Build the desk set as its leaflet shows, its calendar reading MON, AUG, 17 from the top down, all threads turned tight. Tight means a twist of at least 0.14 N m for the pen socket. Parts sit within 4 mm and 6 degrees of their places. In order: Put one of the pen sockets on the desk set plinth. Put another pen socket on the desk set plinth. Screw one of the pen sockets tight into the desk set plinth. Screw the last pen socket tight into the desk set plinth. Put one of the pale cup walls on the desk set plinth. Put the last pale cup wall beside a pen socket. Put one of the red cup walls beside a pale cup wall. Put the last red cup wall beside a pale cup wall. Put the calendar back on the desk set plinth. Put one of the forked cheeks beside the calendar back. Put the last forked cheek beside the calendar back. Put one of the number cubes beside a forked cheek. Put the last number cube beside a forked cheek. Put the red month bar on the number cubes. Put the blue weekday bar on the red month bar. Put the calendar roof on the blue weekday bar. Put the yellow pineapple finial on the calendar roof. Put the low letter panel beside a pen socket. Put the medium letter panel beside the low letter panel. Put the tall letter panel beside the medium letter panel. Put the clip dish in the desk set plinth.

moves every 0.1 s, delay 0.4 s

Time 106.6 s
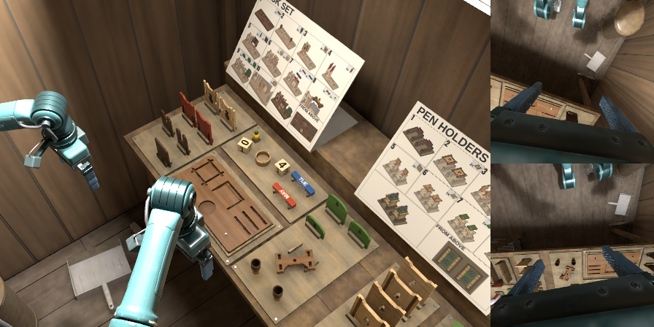C553 R470723359500600500428500569110e451687289 L401732417500600500428500569110e328691408

hold
R500498500 L500498500
R500493500e500493500 L500492500e500492500
R500485500e500484500 L500485500e500484500
R500478500e500479500 L500479500e500479500
R500474500e499478501 L500475500e501478499
R500475500e499478501 L500474500e501478499
R500478500e500479500 L500477500e500479500
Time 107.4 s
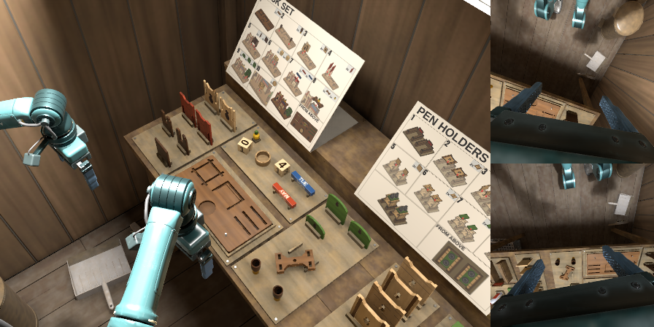C553 R470721359500600500428500569110e450686289 L401730417500600500428500569110e328690408

R500479500e500479500 L500479500e500479500
R500480500e500479500 L500480500e500479500
R500479500e500479500 L500479500e500479500
R500479500e500479500 L500480500e500479500
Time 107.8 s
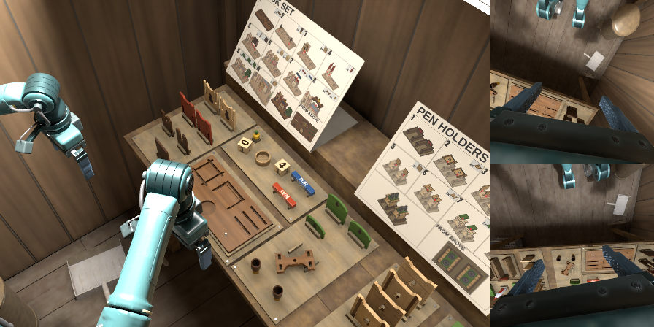C553 R470709359500600500428500569110e450674289 L401718417500600500428500569110e328678408

R500480500e500479500 L500480500e500479500
R500481500e500479500 L500480500e500480500
R500483500e501480499 L500483500e499481501
R500489500e502484498 L500490500e499485502
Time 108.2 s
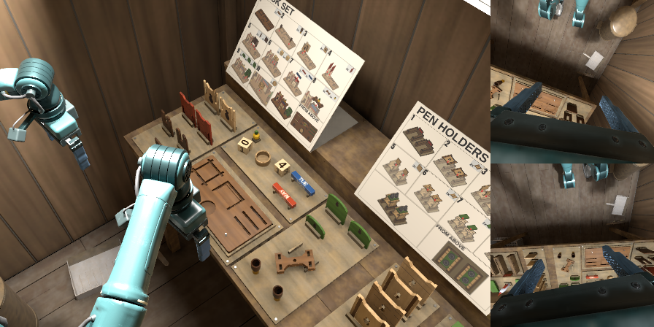C553 R470700359500600500428500569110e450665289 L401709417500600500428500569110e328669408

hold
hold
hold
hold
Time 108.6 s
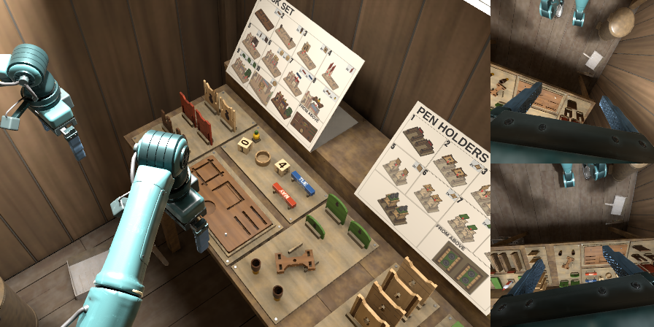C553 R470693359500600500428500569110e450657289 L401702417500600500428500569110e328661408

hold
R499500501
R497502503502500501500
R494504507503501503500
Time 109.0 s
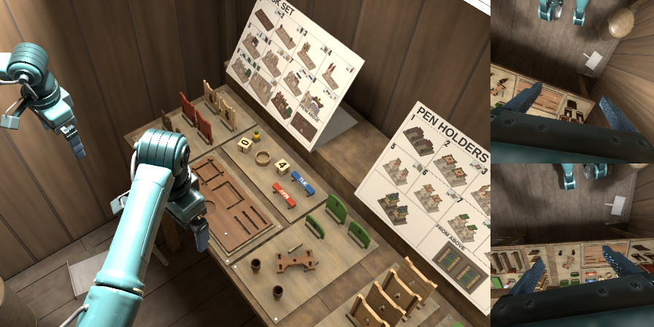C553 R470693359500600500428500569110e451657289 L401702417500600500428500569110e328661409

R491506511505502506500
R487508515507502508500e504503499
R482508518509503509500e504503497
R478508522511504512500e505505497
R473508524512506515500e508507496
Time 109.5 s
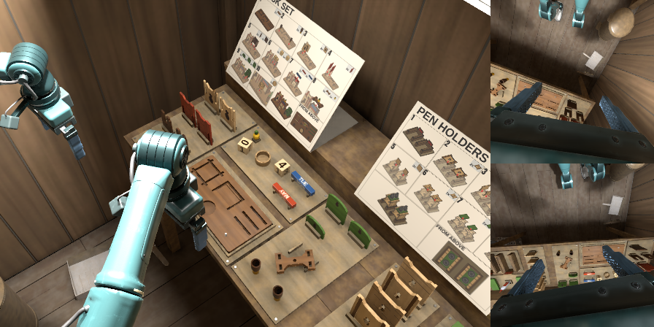C553 R468694361497600503428496570110e452658289 L401702417500600500428500569110e328661409

R470506526512508518500e509508496
R466502527513509521500e509508496
R463498528513511524500e510509495
R462493528512514528500e511511495
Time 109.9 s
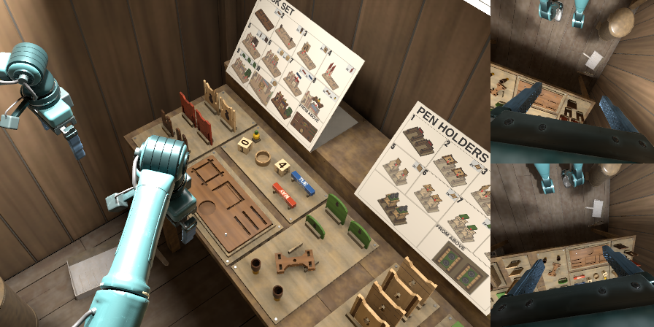C553 R460698369482597517434475571110e454660287 L401702417500600500428500569110e328661408

R464487527510516531500e511512494
R467482526508518534500e512513493
R471478525506520538500e512513492
R477475522503522541500e512515491
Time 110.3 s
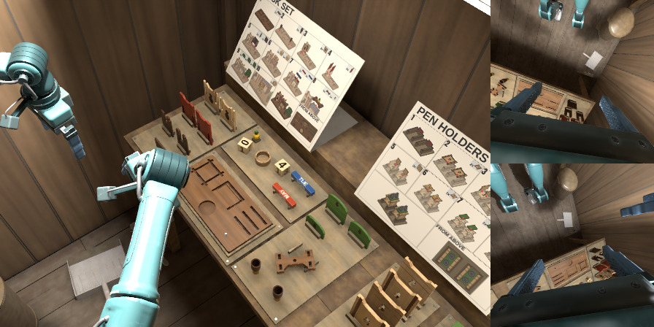C553 R445699381457582538459444572110e458664286 L401702417500600500428500569110e328661409

R486474520500523543500e512516490
R494476518497524545500e511516490
R504481516493525547500
R513487513489525548500
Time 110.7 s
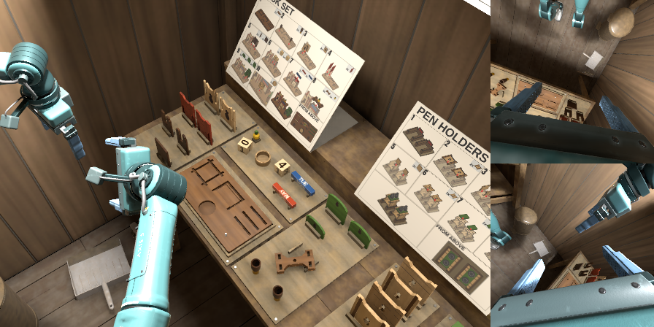C553 R431691392437548561514429570110e463669283 L401702417500600500428500569110e328661409

R520495511486525549500
R525505509483526550500
R527515504481526551500
R528526499479525550500
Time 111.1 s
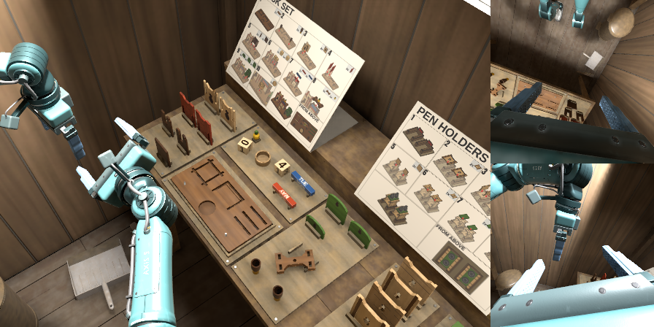C553 R430681400444512582575466556110e467676279 L401702417500600500428500569110e328661408

R526537493478525549500
R521545486477525546500e506514492
R515552479475525544500e505512491
R509556472474525541500e504511492
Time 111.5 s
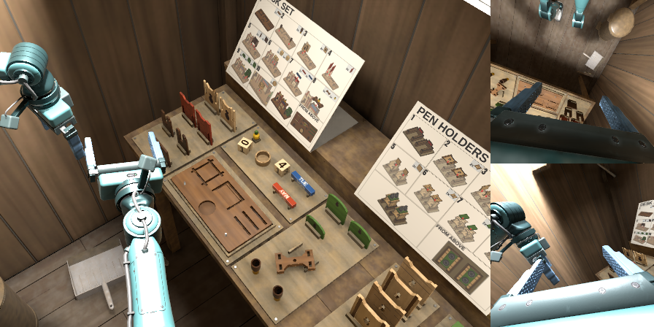C553 R440685402474504597588543521110e470682275 L401702417500600500428500569110e328661408

R503558465474525537500e503510492
R498558459473525534500e503510492
R493554453473524530500e503511492
R489550449473523525500e503510492
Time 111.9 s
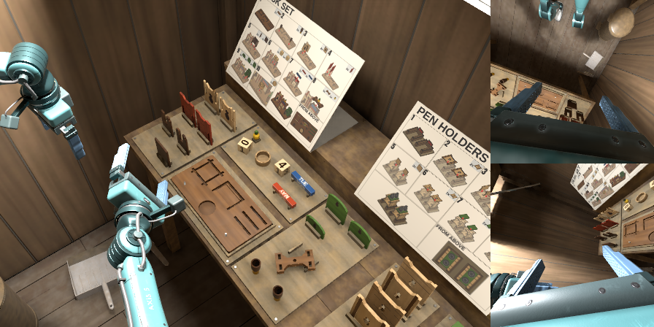C553 R448702397498527596546586477110e472686272 L401702417500600500428500569110e328661409

R487544446473521521500e502508492
R486538445474520518500e501508494
R485532446475518514500e501507495
R485526447476516511500e501506495
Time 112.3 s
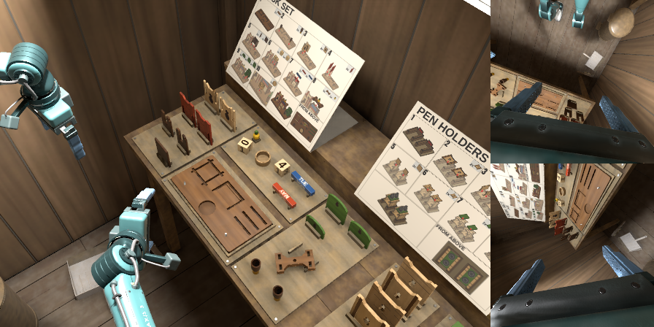C553 R448726379507563577485577438110e474691268 L401702417500600500428500569110e328661409

R487520450478514509500e500506496
R489515454480512506500e501505495
R491510460483510504500e500504497
R492507466485509502500e501503498
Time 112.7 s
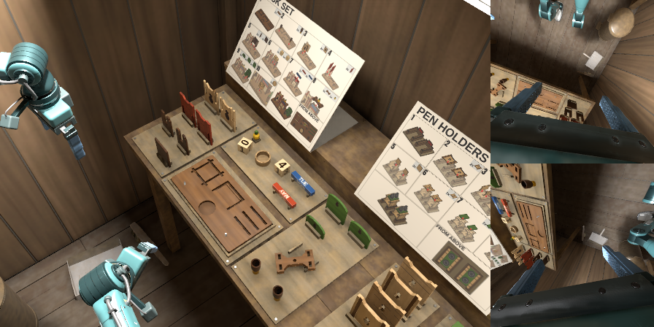C553 R440745353504591541444536426110e474695264 L401702417500600500428500569110e328661409

R494505471487507501500e501504499
R496503478490505501500
R497502484493503501500
R498501491496502500500
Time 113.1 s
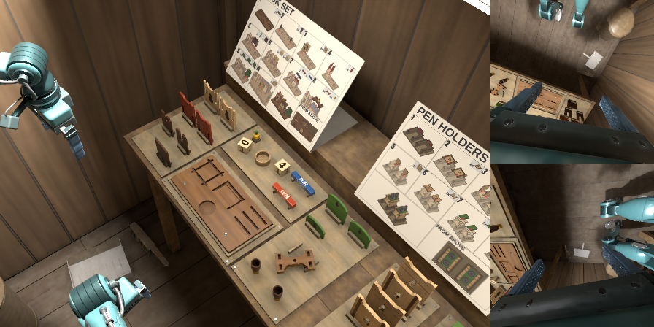C553 R436750333501599514429510431110e475698262 L401702417500600500428500569110e328661409

R499500496498501500500
hold
hold
hold
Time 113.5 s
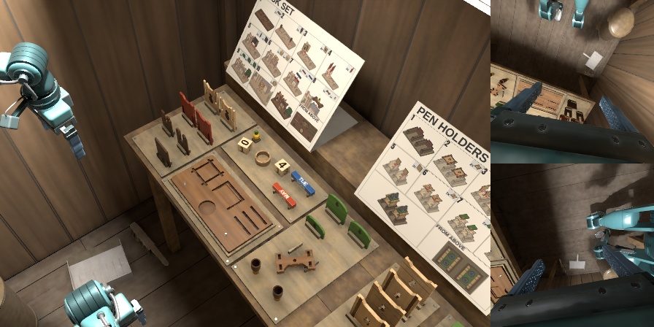C553 R434752324500600501424501435110e475698261 L401702417500600500428500569110e328661409

B504500500
B512500499
B522499498
B532499496
B541499496
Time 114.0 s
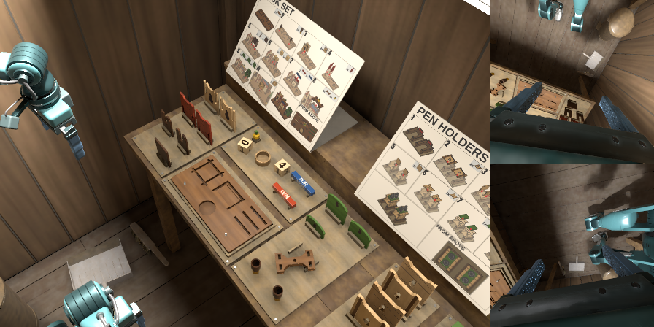C553 R434752324500600500424500436110e475698261 L401702417500600500428500569110e328661409

B549499495
B555499494
B561498494
B565498494
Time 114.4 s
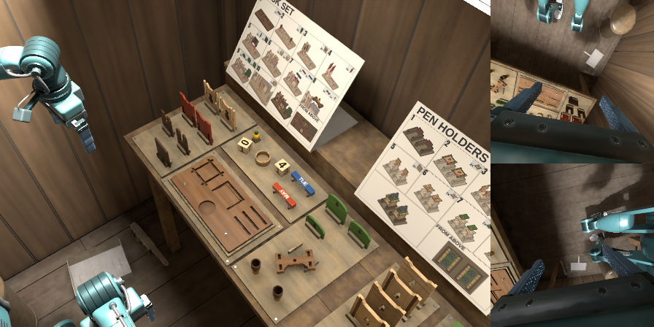C553 R441752331500600500423500436110e484698269 L410702424500600500428500570110e338661418

B568498493
B569498492
B568498493
B566498493
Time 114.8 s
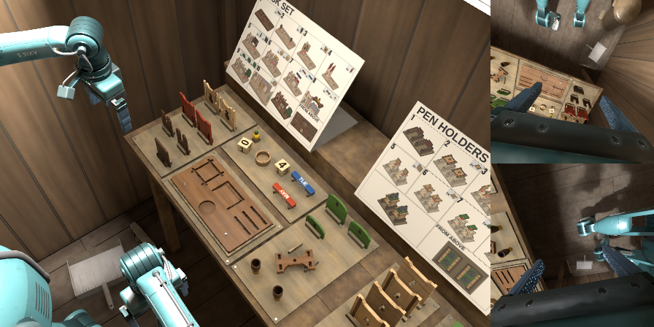C553 R457752344500600500422500437110e496698281 L426702438500600500429500571110e353661431

B563498494
B559499494
B553499495
B545499495
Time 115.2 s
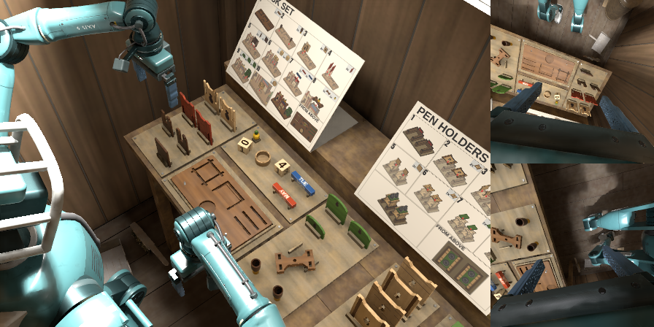C553 R479752363500600500421500439110e517698298 L450702457500600500431500572110e377661452

L499499499 B537499496
B528499497
B518499498
B508500499
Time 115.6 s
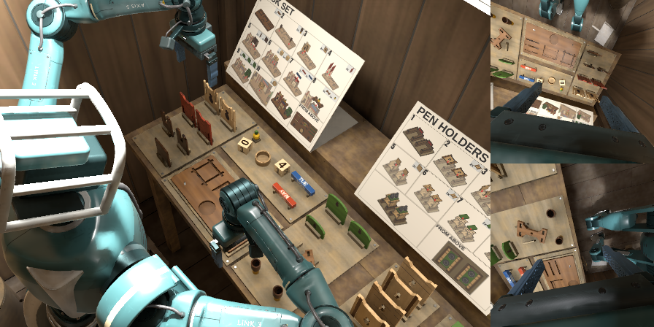C553 R500752380500600500420500440110e538698316 L474702475500600500432500573110e402661472

hold
hold
hold
hold
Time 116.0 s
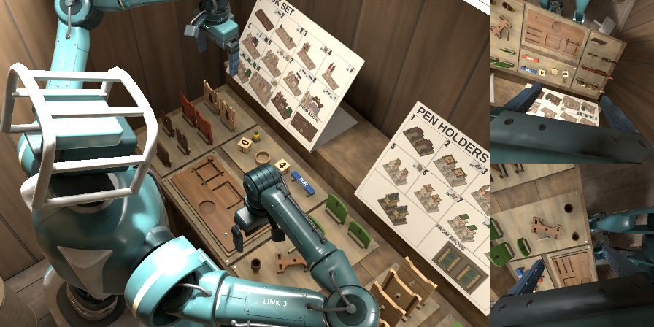C553 R509752387500600500419500441110e545698321 L483702482500600500433500574110e409661478

hold
R500500500
hold
hold
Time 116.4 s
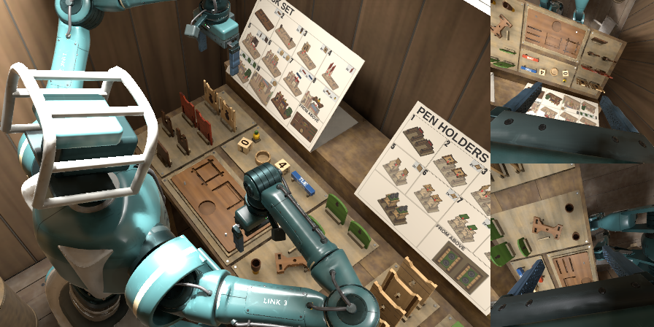C553 R508752386500600500419500441110e544698321 L482702481500600500433500574110e409661478

hold
Le502510508
Le504518514
Le505520515
L500500500e505519513
Le506519512
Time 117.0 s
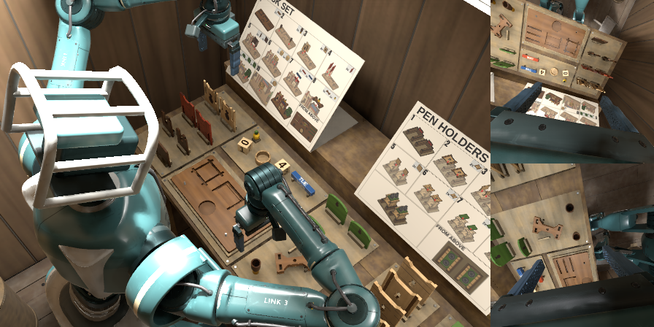C553 R508752386500600500419500441110e545698321 L482702481500600500433500574110e409662479

Le507519511
R500500500500500500460 L500501500500500500460e508519510
R504504494500497500460 L502506493500499500460e505512505
R510510483500493500460 L505515480500496500460e501499498
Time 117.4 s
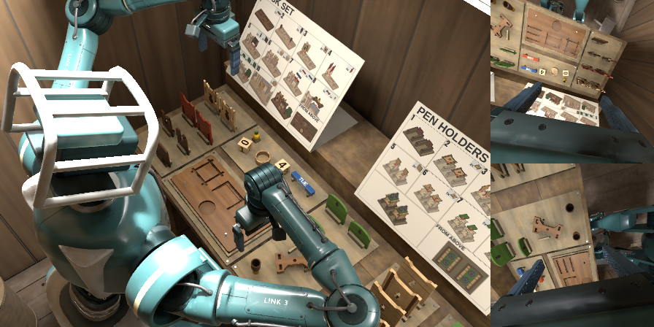C553 R508752386500600500419500441110e545698321 L482702481500600500433500574110e411669484

R516517473500484500460 L507523467500489500460e502493495
R521521466500474500460 L509529460500480500460e506495496
R523523463500467500463 L510533458500473500464e511497495
R524524462500463500500 L510534457499469500500
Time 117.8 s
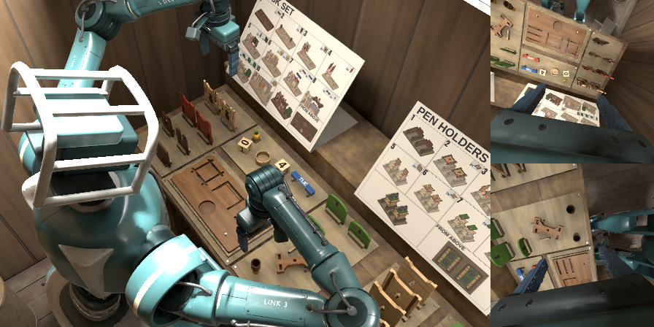C553 R510753385500600500421500439093e544699319 L483704480500600500432500573091e413676488

R523525462500462499500 L510533456499466500500
R523524463500462499500 L510533457499463500500
R521522466500467500500 L510534457499461500500
R519520470500475500500 L510534457499459500500
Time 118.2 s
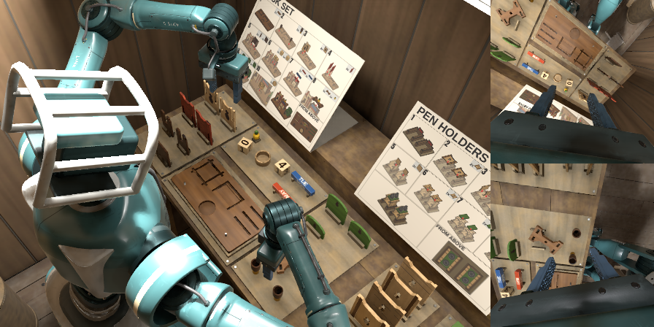C553 R520763368500600501458500409057e534709294 L488719460500600500409500542051e418674485

R515516476500484499500 L510534457500458500500
R511512482500492499500 L510534458500458500500
R507508489499497500500 L510534458500458500500
L510534458499458500500
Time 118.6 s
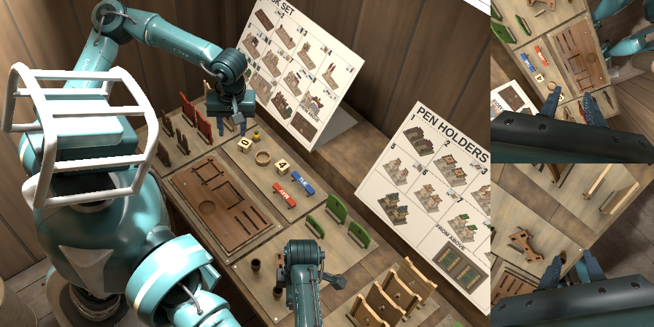C553 R529773353499600501503501400042e520714278 L492733441500600500401500487042e428673479

L510534458499459499500
R500500500500500499500 L510534458500460499500e529499463
L510534458500462500500e529501459
R500500500 L510535458500464500500
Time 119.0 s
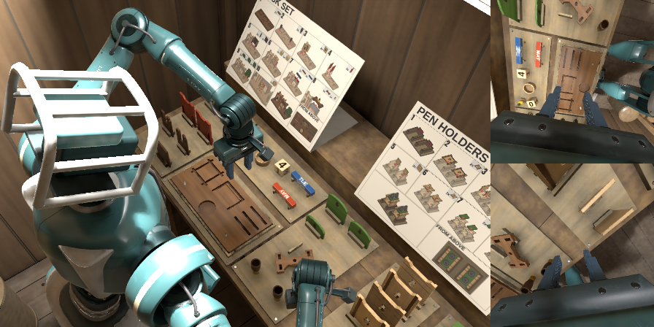C553 R532777348500600500511500401042e516714275 L496746425499600500422500437042e438672471

L510535459500467500500
L510535460500471499500e526524469
L509532464500478499500e523534482
L507527470499486499500e519534488
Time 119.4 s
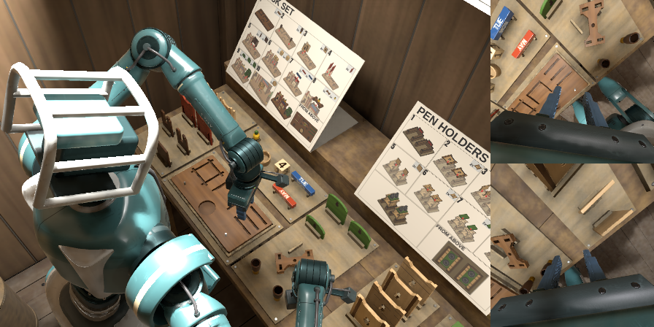C553 R532777348501600500511500401042e516714275 L501763405500600500476500403042e454673451

L505522478499493500500e514532494
L504518485500497500500e510532501
L502511492e507527503
L501504497500500499500e502512504
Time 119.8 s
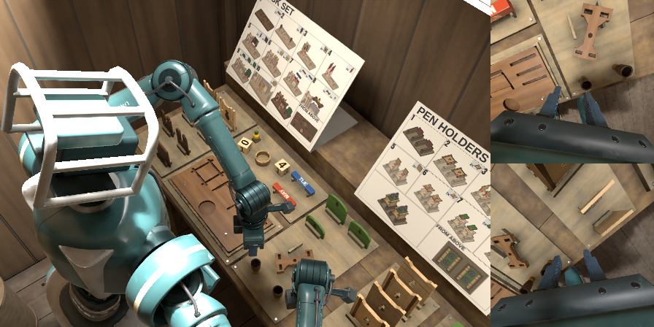C553 R532777348500600500511500401042e516714275 L505777390500600500509500400042e464685441

hold
L500500500
hold
L501504500e501507502
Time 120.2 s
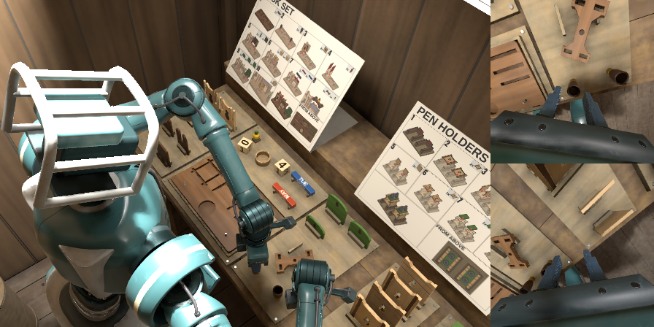C553 R532777348500600500511500401042e516714275 L506782385500600500512500401042e467696441

L501511499e503518503
L501516498e503520502
L501516499e502518502
L500511500500501500500e501512502
hold
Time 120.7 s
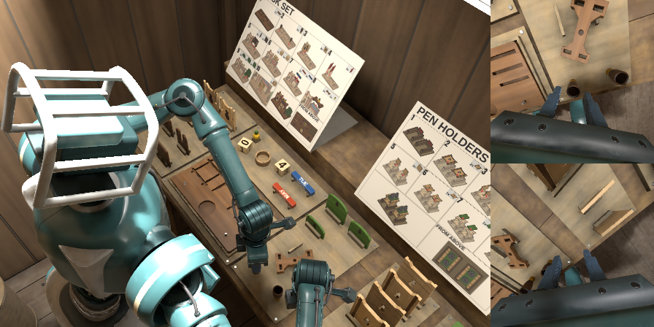C553 R532777348500600500511500401042e516714275 L506783385501600500511500401042e467697441

L500501500500500500500
hold
L500500500500500500460
L500500500500500500460
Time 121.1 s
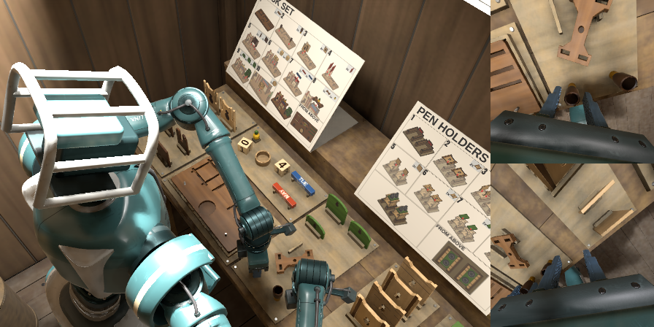C553 R532777348500600500511500401042e516714275 L506789385500600500511500401042e468704442

L500500500500500500460
hold
hold
hold
hold
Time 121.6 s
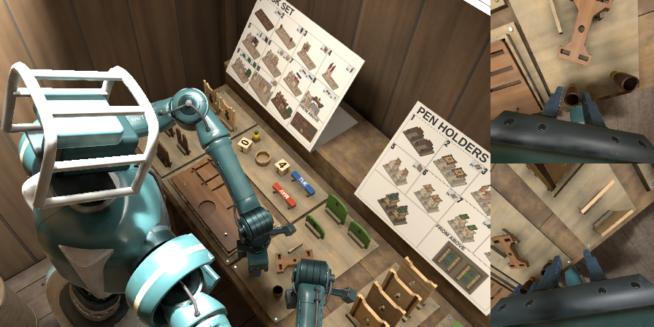C553 R532777348500600500511500401042e516714275 L506789385500600500511500401028e468705442

L499493501e498500506
L498484503e497499510
R494500509 L490480514500494500500e492496523
R484501522 L478483529500486500500e485488536
R476503532 L470487540500477501500e479481542
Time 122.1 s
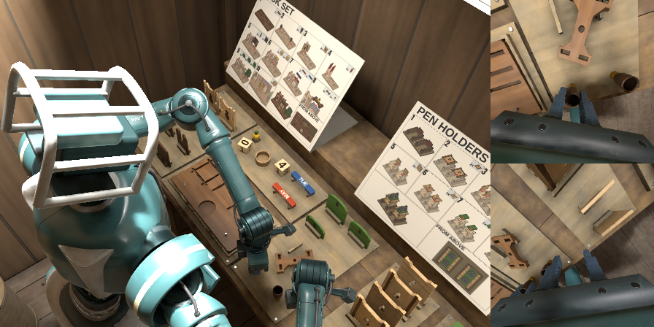C553 R532777348500600500511500401042e516714275 L506789385500600500511500401024e468705443

R473507536 L467491543500470501500e475479541
R477512531 L466494544500465501500
R484515522 L465495545500462501500
R491512511 L465495545500460501500
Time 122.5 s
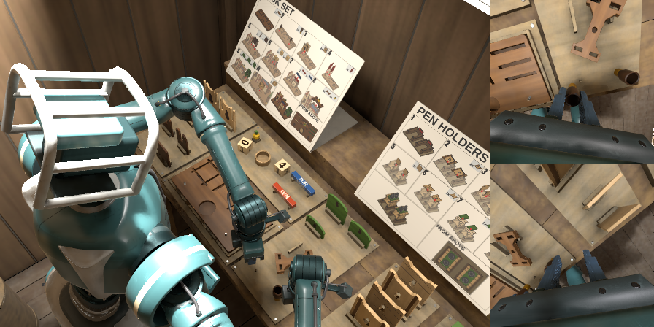C553 R528777354500600500511500401042e524714282 L500782393501600499525499403024e462700456

R497505504 L465496544500459502500
L466498544500459502500
L466498545500459501500
R500500500 L465499545500462501500e451490527
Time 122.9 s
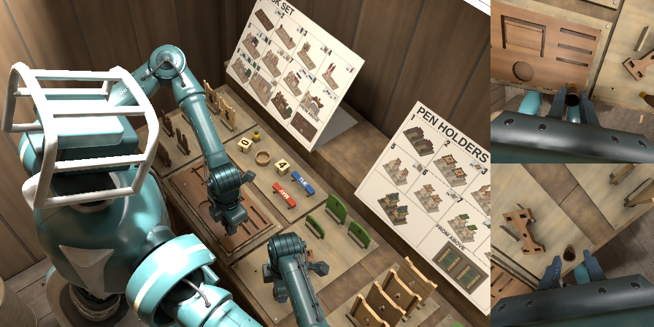C553 R519782366500600500511500401042e534714294 L485779412501600499570499429024e448692474

L466500544501465501500
L469502540501471501500
L473503534500479501500
L479505527500488501500
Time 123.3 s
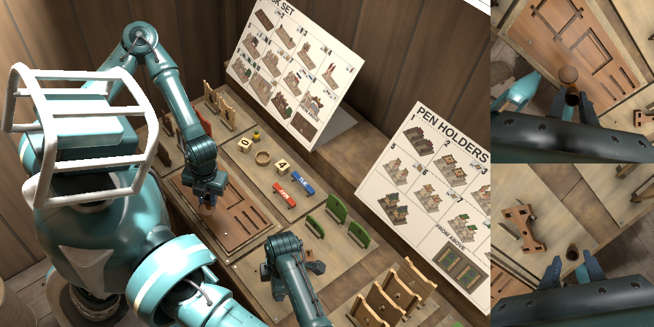C553 R519783366500600500511500401042e534714294 L470777431501600499598499481024e428688487

L485507520
L491506512501499500500e485509505
hold
hold
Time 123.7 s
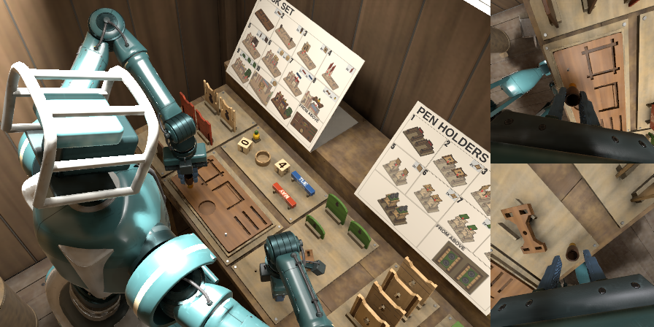C553 R519783366500600500511500401042e534714294 L458778447500600499598500519024e409689495

hold
hold
R500507500 L501503499499499500500
R500514500 L502505498
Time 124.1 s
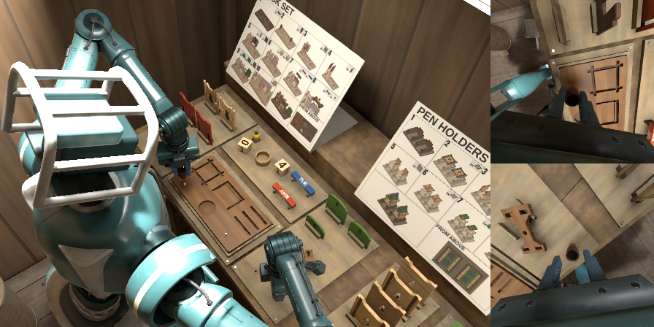C553 R519783366500600500511500401042e534714294 L454780452500600500598500522024e404691496

R500516500 L502507498
R500514500 L501507499
R500508500 L500507500
L500507500e499509503
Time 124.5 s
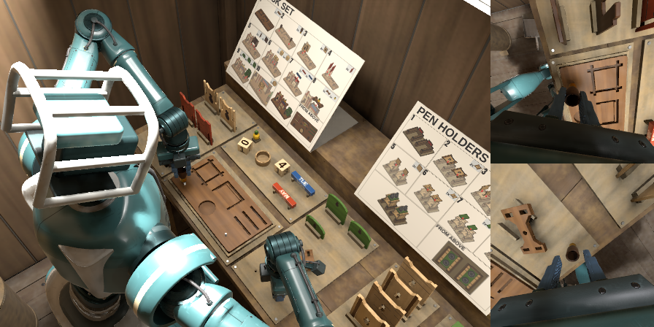C553 R519785366500600500511500401042e535715295 L454781451500600499597500522024e405692496

Re501497501
R500500500
hold
hold
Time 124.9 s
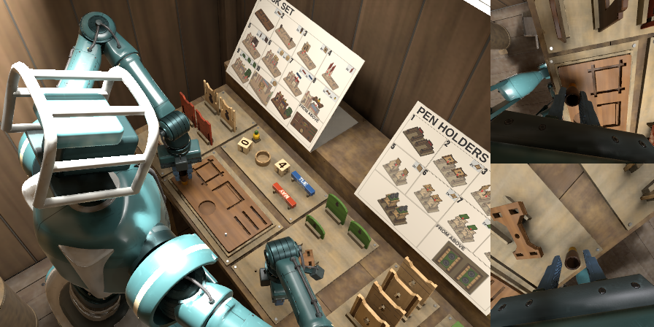C553 R519790366500600500511500401042e535716295 L455784451500600499597500522024e407694497

R500500500500500500460
R500500500500500500460
R500500500500500500460
hold
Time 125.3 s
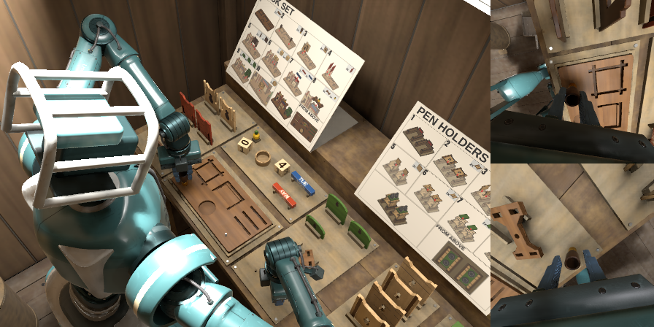C553 R519790366500600500511500401042e535715296 L455784451500600499597500522024e406695497

hold
hold
R500495500
R499485501
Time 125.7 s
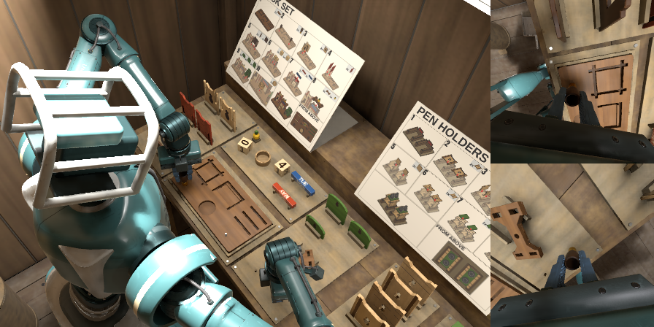C553 R519790366500600500511500401025e535715296 L455784451500600499597500522024e406695497

R493479510500492500500
R483481523500477500500
R476485531500465500500
R475490532500459500500e521493551
R476493530500456500500e517493552
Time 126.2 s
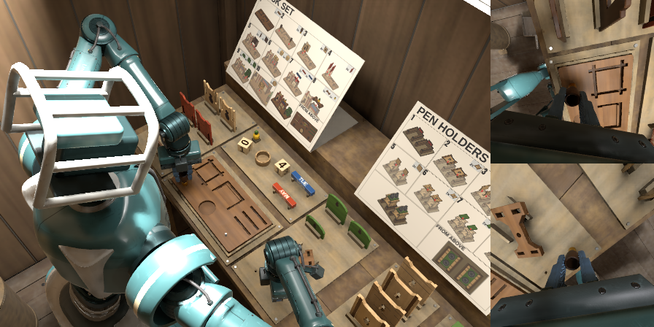C553 R518786367500600501512500401025e536714296 L455784451500600499597500522024e406695497

R477495529500455500500e513494550
R478496528500455500500e509495548
R478496528500455500500e506494547
R478497529500455500500e501495550
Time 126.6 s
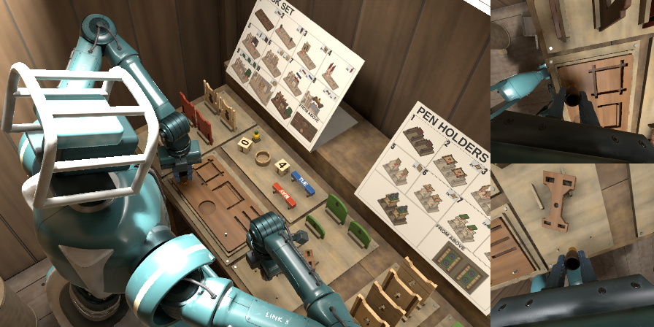C553 R510780378500600500554500416025e543712312 L455784451500600499597500522024e406695497

R476498530500455500500e498495551
R476500530500458500500
R477502530500463501500
R480505525500473501500
